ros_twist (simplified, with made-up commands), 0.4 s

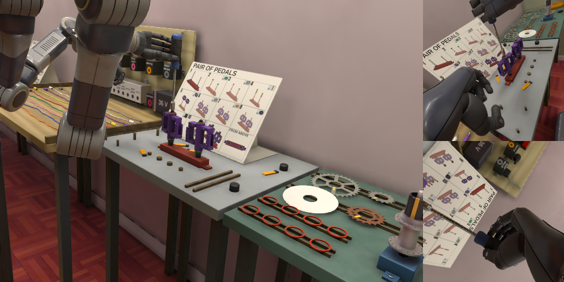R 459 60 301, 82 -55 -16, 55 83 -5, 23, tips 16 26 124, 22 62 125, 3 66 125, -12 66 121, -28 63 108. L 369 263 179, -7 -35 -93, -70 69 -20, 14, tips 18 -27 106, 17 -67 108, 6 -44 74, -10 -40 66, -21 -39 60. Base. Camera -260 -757 390, 72 63 -30, 68 -73 9

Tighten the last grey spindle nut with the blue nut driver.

right_twist: {linear: {x: -0.001, y: -0.035, z: 0.020}, angular: {x: 0.00, y: 0.00, z: 0.51}}
right_gripper: {position: 0.008}
right_thumb: {thumb_x: 0.000, thumb_y: 0.000, thumb_z: 0.000}
right_index: {index_x: 0.000, index_y: 0.000, index_z: 0.000}
right_middle: {middle_x: 0.000, middle_y: 0.000, middle_z: 0.000}
right_ring: {ring_x: 0.000, ring_y: 0.000, ring_z: 0.000}
right_little: {little_x: 0.000, little_y: 0.000, little_z: 0.000}
left_twist: {linear: {x: 0.000, y: 0.000, z: 0.000}, angular: {x: 0.00, y: 0.00, z: 0.00}}
left_gripper: {position: 0.014}
left_thumb: {thumb_x: 0.000, thumb_y: 0.000, thumb_z: 0.000}
left_index: {index_x: 0.000, index_y: 0.000, index_z: 0.000}
left_middle: {middle_x: 0.000, middle_y: 0.000, middle_z: 0.000}
left_ring: {ring_x: 0.000, ring_y: 0.000, ring_z: 0.000}
left_little: {little_x: 0.000, little_y: 0.000, little_z: 0.000}
cmd_vel: {linear: {x: 0.000, y: 0.000}, angular: {z: 0.000}}
